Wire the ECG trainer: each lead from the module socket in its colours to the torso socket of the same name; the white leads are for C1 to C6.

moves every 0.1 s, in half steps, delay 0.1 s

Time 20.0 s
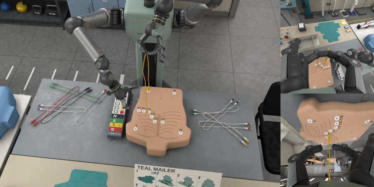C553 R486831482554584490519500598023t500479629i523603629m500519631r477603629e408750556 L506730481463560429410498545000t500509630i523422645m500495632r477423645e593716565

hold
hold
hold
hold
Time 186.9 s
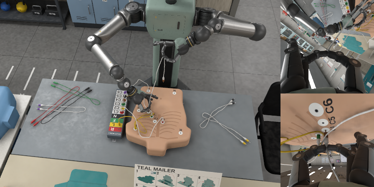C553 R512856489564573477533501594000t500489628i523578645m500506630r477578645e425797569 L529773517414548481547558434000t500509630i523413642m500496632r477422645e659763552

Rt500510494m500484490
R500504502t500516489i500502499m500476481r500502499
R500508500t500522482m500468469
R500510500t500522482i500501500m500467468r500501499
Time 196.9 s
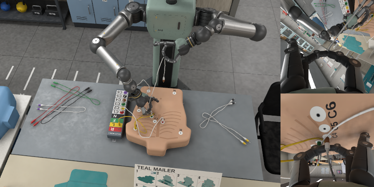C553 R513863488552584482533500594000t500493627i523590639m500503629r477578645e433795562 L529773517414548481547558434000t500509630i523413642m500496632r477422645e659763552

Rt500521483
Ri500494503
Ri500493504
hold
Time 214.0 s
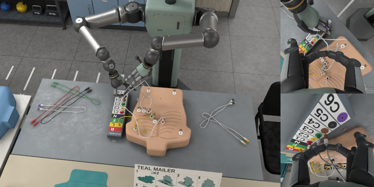C553 R471867521536587466573497568001t500488630i523578645m500507632r477578645e403791606 L496827523468594510580521556000t500509630i523413642m500495632r477422645e592757534

hold
hold
R504496501
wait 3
R502500500 L502500501
R500502498 L502506501
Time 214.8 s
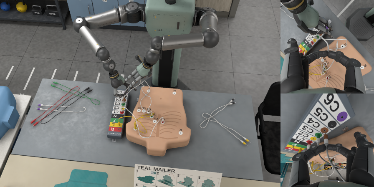C553 R471866521536587466573497568001t500488630i523578645m500507632r477578645e404791605 L496827523468594510580521556000t500509630i523413642m500495632r477422645e592757534

R500506498 L502510501
R500506500 L502510501
R502506501 L502508501
R502506501 L503508503
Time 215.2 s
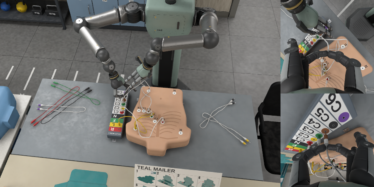C553 R471868520536587466573497568001t500488630i523578645m500507632r477578645e404792605 L496830523468594510580521556000t500509630i523413642m500495632r477422645e592758533

R500506502 L503508503
R501506504 L502506501
R503506503
R502504501
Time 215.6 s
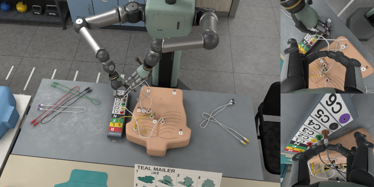C553 R471869520536587466573497568001t500488630i523578645m500507632r477578645e404792605 L496831523468594510580521556000t500509630i523413642m500495632r477422645e592759533

hold
hold
Rt500516489i500501500m500475481
R501506504t500523482i500502499m500467468r500501499
R499510504t500524479i500501500m500465464r500501500
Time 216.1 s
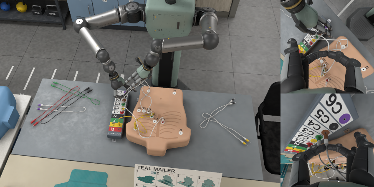C553 R471869520536587466573497568001t500488630i523578645m500507632r477578645e404792605 L496831523468594510580521556000t500509630i523413642m500495632r477422645e592759533

R499514504
R500512502t500524479i500499500r500499501
R501516504
R501520504
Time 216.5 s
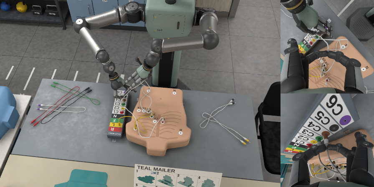C553 R471870520536587466573497568001t500489630i523578645m500507632r477579645e404793605 L496831523468594510580521556000t500509630i523413642m500495632r477422645e592759533

R501522504
R499526504
R501522504
R501526504e502504493
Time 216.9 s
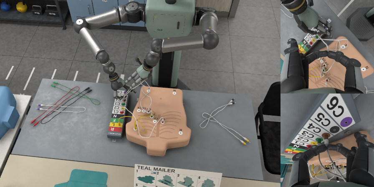C553 R470872520536587465573497568001t500489629i523578645m500508631r477578645e404793605 L496831524468594510580521556000t500509630i523413642m500495632r477422645e591760533

R501530504e503500489
R501534504e503504489
R501538504e504514491
R500500498500500500500e500502500 L500500498
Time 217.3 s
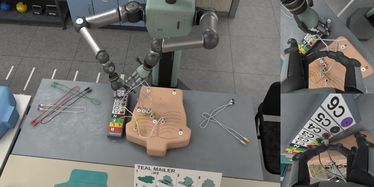C553 R470872520536586465573498568001t500489628i523578645m500509630r477578645e404793605 L496831524468594510580521556000t500509630i523413642m500495632r477422645e591760533

Re500498500
R503502497
hold
L505498503
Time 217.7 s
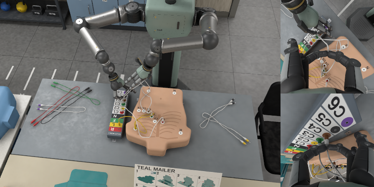C553 R470872520536586465573497568001t500489629i523578645m500508631r477578645e404792606 L495832523468594510580521556000t500509630i523413642m500495632r477422645e591760533

hold
R502498501
hold
hold
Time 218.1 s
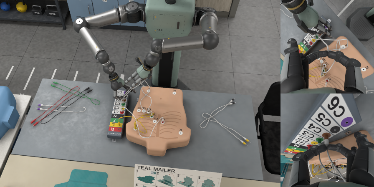C553 R470872520536586465573497568001t500489629i523578645m500508632r477578645e404792606 L496832523468594510580521556000t500509630i523413642m500495632r477422645e592760533

hold
R502498501
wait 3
Rt500524479m500464463
Rt500521483i500503499m500467469r500503498
Rt500511492i500513493m500481485r500513493
Rt500498498i500517490m500501496r500514492
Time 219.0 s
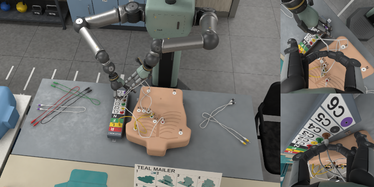C553 R470872520536586465573497568000t500489630i523579644m500507632r477579645e403792606 L496832523468594510580521556000t500509630i523413642m500495632r477422645e592760533

Rt500494500i500518489m500507499r500518489
Rt500494500i500515489m500509499r500514490
Rt500494500m500509501r500511491
Rt500498500m500504500
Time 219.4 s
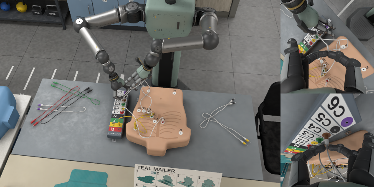C553 R470872520536586465573497568011t500485629i523600632m500513630r477599632e403792606 L496832523468594510580521556000t500509630i523413642m500495632r477422645e592760533

Rm500499500r500504496
R497488505t500498500i500502498m500502500r500502498 L507502496500496500500
R492472508t500496500m500504500 L513510484500490500500
R488454511m500504500 L518520473500482500500
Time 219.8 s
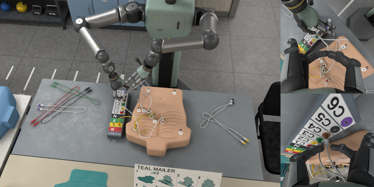C553 R469870521536586465573497568015t500483629i523598633m500516630r477598633e403791607 L496832522468594510579521558000t500509630i523413642m500495632r477422645e593760533

R489436513i500503498r500505496 L522530466500476500500
R496422507 L525544461500468498500
R503408497i500504496 L528560454500460498500
R512420489i500504497 L526566456500456498500
